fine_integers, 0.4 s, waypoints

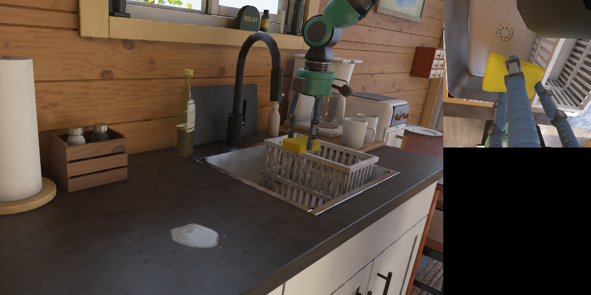R 559 -360 257, 1 -2 -100, 21 -98 2, 61. Camera 789 621 524, 0 -95 -30, -100 -3 8
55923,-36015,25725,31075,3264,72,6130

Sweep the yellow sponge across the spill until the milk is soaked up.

60716,-26934,24684,31167,3135,129,6045
